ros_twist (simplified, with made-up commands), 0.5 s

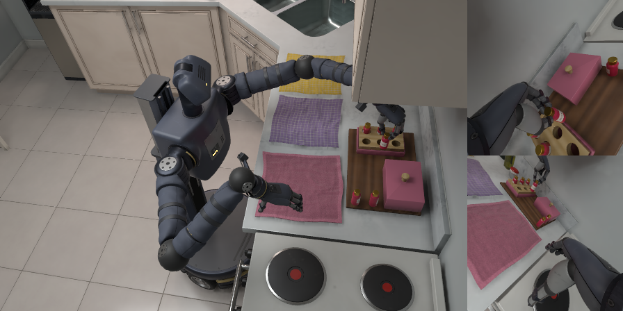R 469 -221 1082, 0 0 -100, 82 58 0, 96, tips 15 -12 123, 21 106 124, 4 106 125, -13 107 122, -28 104 102. L 715 214 1057, 0 0 -100, -99 17 0, 11, tips 14 -31 124, 25 -60 126, 6 -55 125, -10 -43 56, -22 -42 51. Base. Camera 752 -866 2196, -35 54 -77, 90 42 -11

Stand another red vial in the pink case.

right_twist: {linear: {x: 0.000, y: 0.000, z: 0.000}, angular: {x: 0.00, y: 0.00, z: 0.00}}
right_gripper: {position: 0.096}
right_thumb: {thumb_x: 0.000, thumb_y: 0.000, thumb_z: 0.000}
right_index: {index_x: 0.000, index_y: 0.000, index_z: 0.000}
right_middle: {middle_x: 0.000, middle_y: 0.000, middle_z: 0.000}
right_ring: {ring_x: 0.000, ring_y: 0.000, ring_z: 0.000}
right_little: {little_x: 0.000, little_y: 0.000, little_z: 0.000}
left_twist: {linear: {x: 0.061, y: 0.099, z: -0.013}, angular: {x: 0.00, y: 0.00, z: 0.00}}
left_gripper: {position: 0.000}
left_thumb: {thumb_x: 0.003, thumb_y: -0.010, thumb_z: -0.004}
left_index: {index_x: -0.001, index_y: 0.006, index_z: -0.004}
left_middle: {middle_x: 0.000, middle_y: 0.002, middle_z: -0.001}
left_ring: {ring_x: 0.000, ring_y: 0.000, ring_z: 0.000}
left_little: {little_x: 0.000, little_y: 0.000, little_z: 0.000}
cmd_vel: {linear: {x: 0.000, y: 0.000}, angular: {z: 0.000}}
